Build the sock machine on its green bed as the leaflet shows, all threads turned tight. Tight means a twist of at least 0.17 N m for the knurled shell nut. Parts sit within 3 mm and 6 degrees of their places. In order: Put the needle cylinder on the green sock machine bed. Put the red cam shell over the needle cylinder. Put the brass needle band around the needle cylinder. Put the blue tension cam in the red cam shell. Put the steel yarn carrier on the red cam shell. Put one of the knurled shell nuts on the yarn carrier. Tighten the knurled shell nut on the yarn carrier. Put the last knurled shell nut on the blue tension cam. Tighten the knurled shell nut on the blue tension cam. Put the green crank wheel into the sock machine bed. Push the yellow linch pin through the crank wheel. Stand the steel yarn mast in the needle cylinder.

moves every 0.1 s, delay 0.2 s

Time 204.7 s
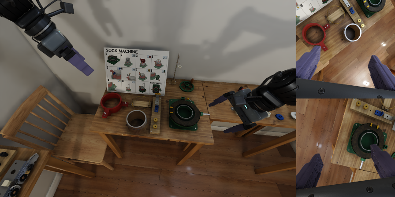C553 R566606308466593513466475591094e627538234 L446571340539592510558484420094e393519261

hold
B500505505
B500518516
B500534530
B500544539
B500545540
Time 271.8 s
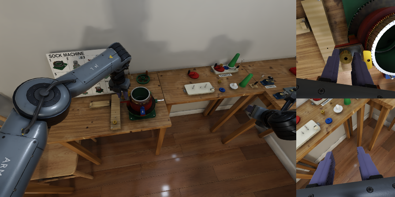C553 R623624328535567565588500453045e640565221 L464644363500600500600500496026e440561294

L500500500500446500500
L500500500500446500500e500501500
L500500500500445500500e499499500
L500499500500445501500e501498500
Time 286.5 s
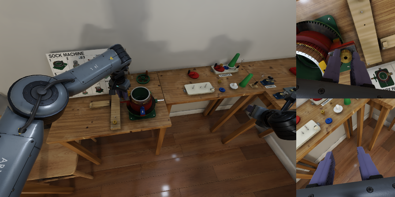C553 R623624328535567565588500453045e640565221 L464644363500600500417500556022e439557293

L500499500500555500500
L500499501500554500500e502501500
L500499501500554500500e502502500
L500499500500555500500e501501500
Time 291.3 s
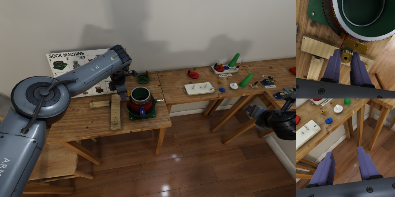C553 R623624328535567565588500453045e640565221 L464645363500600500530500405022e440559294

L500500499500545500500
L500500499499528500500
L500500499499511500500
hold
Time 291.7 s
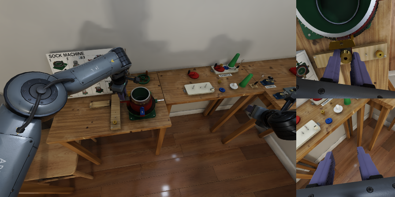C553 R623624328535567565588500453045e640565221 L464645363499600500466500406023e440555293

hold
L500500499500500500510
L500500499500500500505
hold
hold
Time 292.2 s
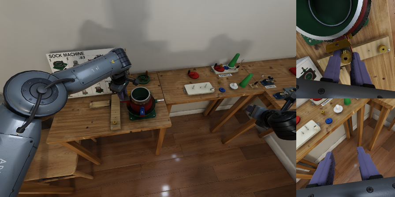C553 R623624328535567565588500453045e640565221 L464645363499600500462500408022e440555293

hold
hold
L500497500500499500500
L499486497500496500500
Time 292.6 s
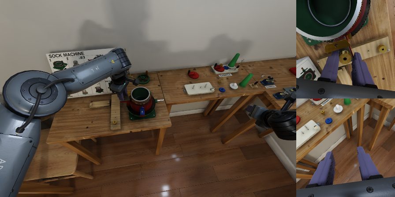C553 R623624328535567565588500453045e640565221 L464645363499600500462500408027e440554293

L497477492500493499503
L492483480500488499500
L488497468500484500505
L487509464500483500500
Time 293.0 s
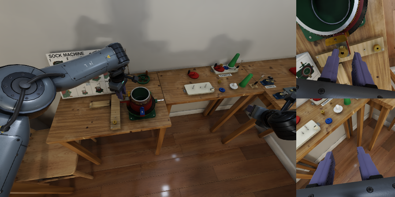C553 R623624328535567565588500453045e640565221 L462638356500600500476500403028e432548291

L488518467500482500500
L488526472499482500500
L489530477499482500503
L490531482500482500500
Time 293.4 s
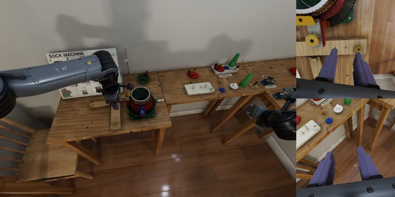C553 R623624328535567565588500453045e640565221 L457645344500600500500500400032e414549289

L490532485500482500500
L490531488500483500500
L491528490500480500500
L495517494500467500500
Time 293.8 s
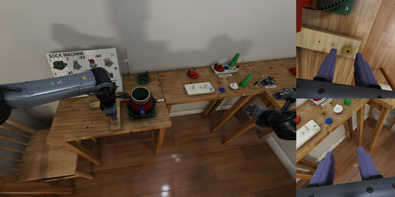C553 R623624328535567565588500453045e640565221 L453659337500600500527500404035e407558288

L499505498500453500500
L500500500500447500500
L500500500500450500500
L500500500500469500500
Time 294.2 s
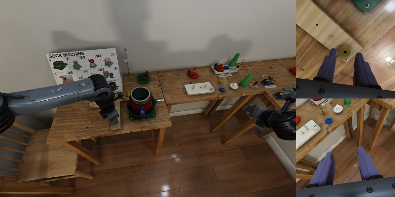C553 R623624328535567565588500453045e640565221 L451664335500600500579500439035e404564288

L499500501500489500500
hold
L500500500
L500501499500501500496
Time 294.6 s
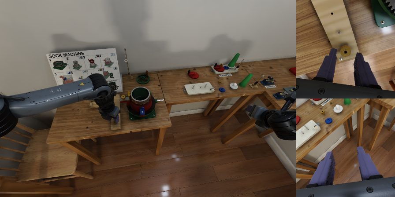C553 R623624328535567565588500453045e640565221 L451664335500600500593500464035e403566288

L500508499
L499515499
L500516500
L500512500
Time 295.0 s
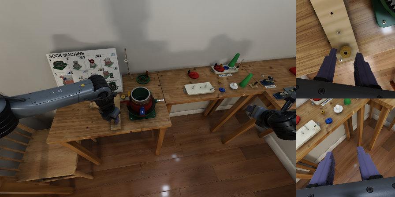C553 R623624328535567565588500453045e640565221 L451667335500600500593500463031e403568288

L500506500500500499500
hold
L500500501500500500500
L500500500500500500468
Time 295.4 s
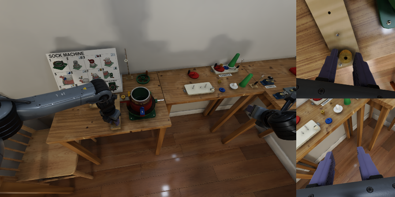C553 R623624328535567565588500453045e640565221 L451670335500600500593499463031e404570288

hold
hold
hold
hold
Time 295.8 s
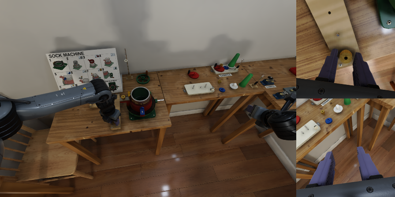C553 R623624328535567565588500453045e640565221 L451670335500600500593499463026e404570288

hold
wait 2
L500489500
L500481500500496500500
L500486501500477500500e498493499
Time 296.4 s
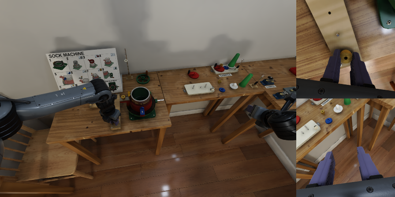C553 R623624328535567565588500453045e640565221 L451667335501600500593499464022e403569288

L502495500499459501500e502502501
L514491501498465503500e518494507
L525484501497479506500e537483512
L532478505498485506500e546476512
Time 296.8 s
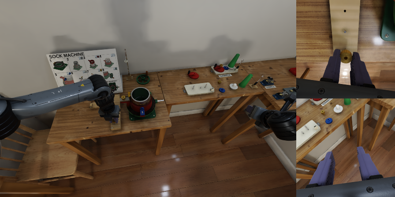C553 R623625328535567565588499453045e640565221 L453664335499600498600501507022e406568289

L532480503497486506500e545478508
L532478503498486505500e546478505
L534479504499486504500e545484503
L536479504500485503500e542486500
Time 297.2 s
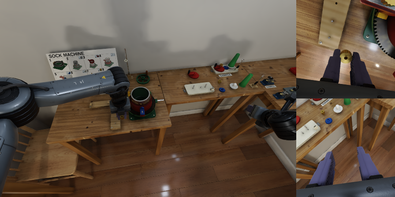C553 R623624328535567565588499453045e640565221 L467654337491599494595510529022e426557293

L536481503501485502500e537489498
L534484504503486500500e528492497
L531488505504487497500e519492497
L526493504504489495500
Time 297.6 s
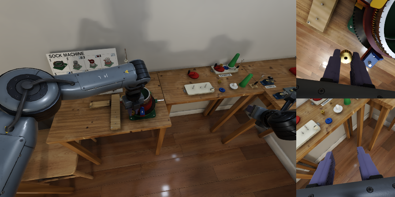C553 R623624328535567565588499453045e640565221 L483646339490599493586512550022e442552292

L520496503505491494500
L513500502504493494500
L508500502502496496500
L504500501501498498500
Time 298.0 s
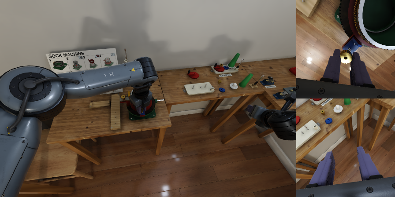C553 R623624328535567565588500453045e640565221 L492644340498600499578502562022e442551292

hold
hold
hold
L498501502
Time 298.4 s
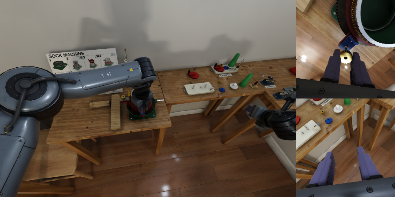C553 R623624328535567565588500453045e640565221 L493644340500600500577500564022e441552292

L496502504
L496503503
L498504501
L500505500
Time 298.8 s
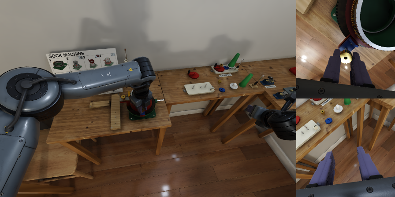C553 R623624328535567565588500453045e640565221 L492645341500600500577500564022e441552292

L500505500
L500505500
L500505500
L500503500
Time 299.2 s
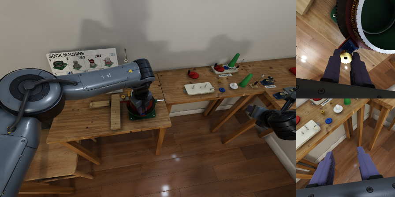C553 R623624328535567565588500453045e640565221 L492647341500600500577500564022e441554293

L500501500500500501500
hold
hold
L499501500500508500500
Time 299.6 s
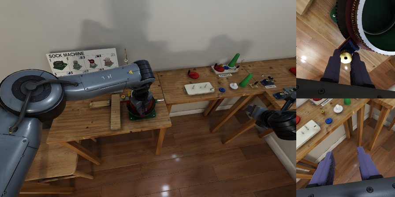C553 R623624328535567565588500453045e640565221 L492647341500600500577500564022e441554293

L500501500500518500500
L500501500500532501500
L500501500500546500500
L500501501500552500500
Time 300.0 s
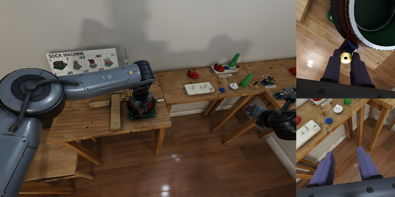C553 R623624328535567565588500453045e640565221 L492647341500600500592500540022e442552292

L500501501500550500500
L501501503500537500500e504501500
L502501505500523500510
L502501505501512500505
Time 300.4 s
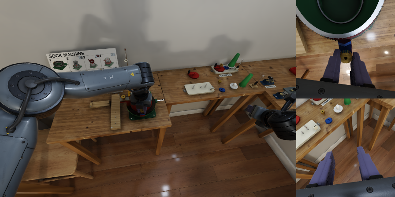C553 R623624328535567565588500453045e640565221 L492647341500600499596500472022e444549291

hold
hold
L500500501500498500500
L500494499500492500500
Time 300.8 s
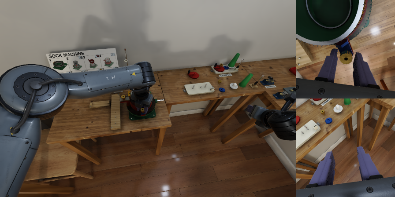C553 R623624328535567565588500453045e640565221 L493648343500600500592500462032e445550291

L500490499500483500500
L499493500500468500500
L500498500500456500500
L500500499500451500500
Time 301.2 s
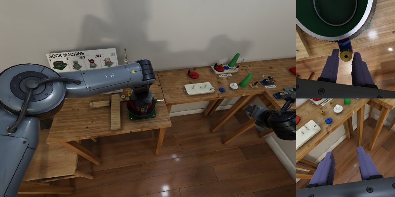C553 R623624328535567565588500453045e640565221 L493645343500600500599500489027e443550292

L500500499500450500500
L500500500500449500500e498505501
L500500500500449500472
L500500500500450500500e500500500
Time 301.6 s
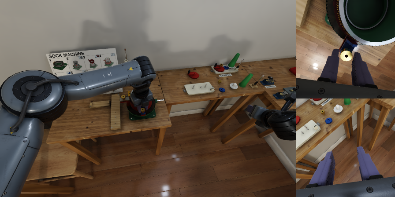C553 R623624328535567565588500453045e640565221 L493645342500600500579500561027e441555293

L500501500500450500500e502498500
L501500500500450500500e502499500
L500500500500449500500e501500500
L499500500500449500500e501500500
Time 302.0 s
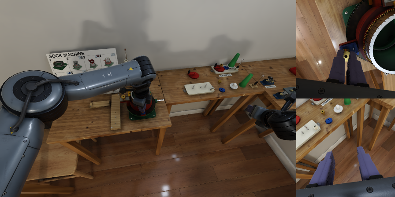C553 R623624328535567565588500453045e640565221 L493645342500600500514500599000e442555293

L500500500500450500500e500501500
L500500500500450500500e500500500
L500500500500449500500e500500500
L500500500500449500500e500501500
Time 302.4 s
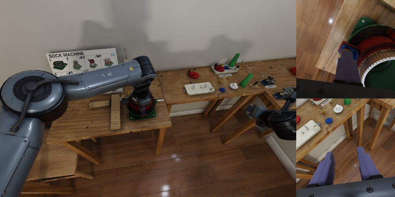C553 R623624328535567565588500453045e640565221 L492645342500600500433500574000e442555293

L500501499500452500500e499500500
L500504499500463500500
L500506500500480500500e502504501
L500505500500511500500e503496499
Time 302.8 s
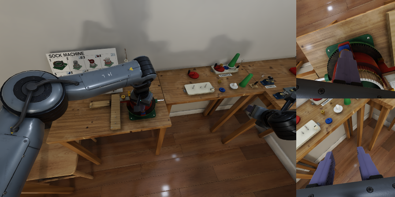C553 R623624328535567565588500453045e640565221 L493646342500600500402500521000e442556293

L500505500500540500500
L500505500500553500500
L500505500500556500500
L500505499500557500500
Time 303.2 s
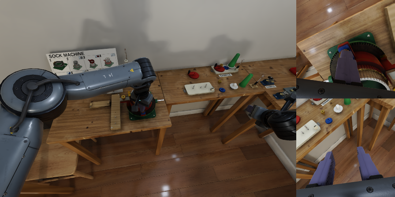C553 R623624328535567565588500453045e640565221 L493646342500600500422500563000e443552292

L500505499500557500500
L500505499500556500500e503497499
L500505499500556500500e500503501
L500505498500556500500e500503501
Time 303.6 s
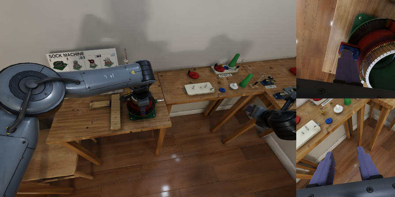C553 R623624328535567565588500453045e640565221 L493646343500600500505500600000e444549291

L500505498500556500500e500503501
L500505498500556500500e500503501
L499505498499556500500e500501500
L499505498499556500500e501501500
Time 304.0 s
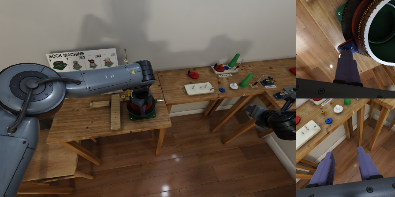C553 R623624328535567565588500453045e640565221 L493646343500600500571500571000e444549291

L499505498500556500500e500502501
L499505498500556500500e500502501
L498505498500556500500e500503501
L498505498500556500500e499503501
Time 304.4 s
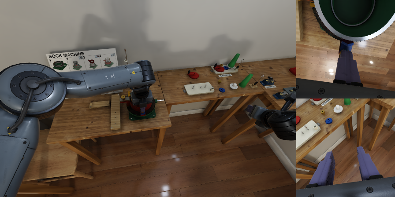C553 R623624328535567565588500453045e640565221 L493646343500600500600500495000e444549291

L498505499500556501500e500504501
L498505499500556501500e501503501
L498505499500556500500e499500500
L498505499500556500500e501502501
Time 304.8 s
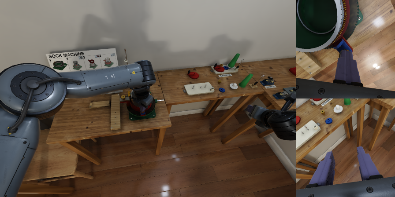C553 R623624328535567565588500453045e640565221 L493646342500600500563500422000e444549291

L498505500500556501500e501504501
L498505500500556500500e500503501
L498505500500556500500e500500500
L498505500500556500500e503497499
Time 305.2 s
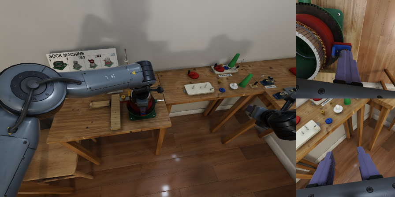C553 R623624328535567565588500453045e640565221 L493646342500600500484500401000e444549291

L498504500500553500500e506492497
L499501500500541500500
L499498500500526500500
L499498501500513500500
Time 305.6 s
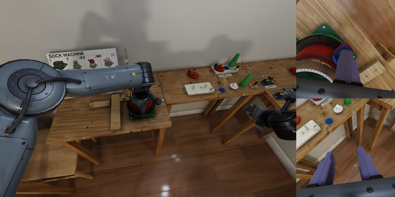C553 R623624328535567565588500453045e640565221 L493646342500600500422500438000e446545290

hold
L500499500
hold
L500500500501497500500
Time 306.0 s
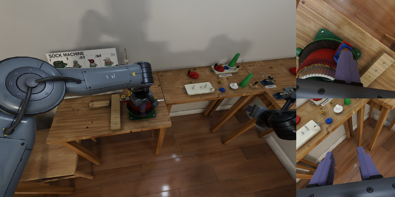C553 R623623328535567565588500453045e640565221 L493645342500600500415500447000e446544289

L500500500501477500500
L500500500500456500500
L500500500500447500500
L500500500500446500500
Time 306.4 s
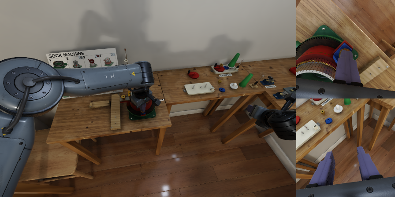C553 R623624328535567565588500453045e640565221 L493645342500600500438500421000e445546290

L500501500500446500500
L500501500500446500500
L500500500500446500500
L500500500500445500500
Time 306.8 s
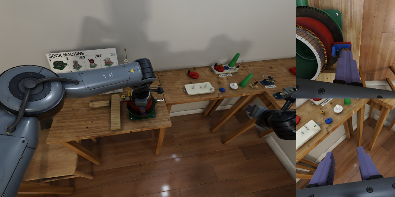C553 R623624328535567565588500453045e640565221 L493645342500600500517500401000e442552292

L500500500500445500500e499504501
L500500500500446500500e502498500
L500500500500446500500e501500500
L500501500500445500500e500501500
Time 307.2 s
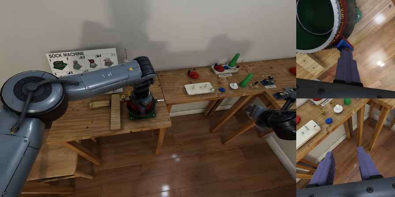C553 R623624328535567565588500453045e640565221 L493645342500600500584500446000e442555293

L500500500500445500500e501499500
L500500500500446500500e501499500
L500500500500446500500e500500500
L500500500500446500500e500500500
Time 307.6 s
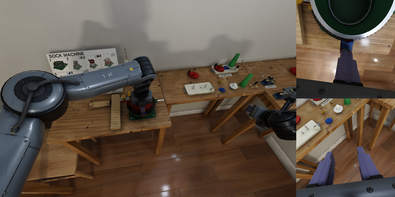C553 R623624328535567565588500453045e640565221 L493645342500600500593500537000e442555293

L500500500500446500500e499501500
L500501500500445500500e499501500
L500500500500445500500e501500500
L500499500500446500500e501502501
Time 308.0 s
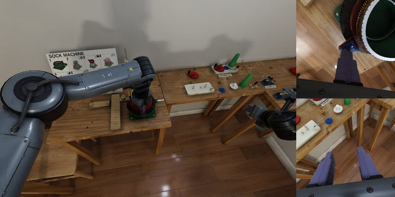C553 R623624328535567565588500453045e640565221 L493645342500600500544500590000e441555293

L500500500500445500500e499500500
L500501500500445500500e502499500
L500500500500446500500e502499500
L500500500500446500500e500500500
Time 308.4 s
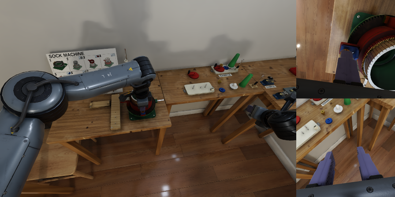C553 R623624328535567565588500453045e640565221 L493645342500600500463500593000e442555293

L500500500500445500500e500500500
L500501500500448500500
L500503500500461500500
L500506500500479500500
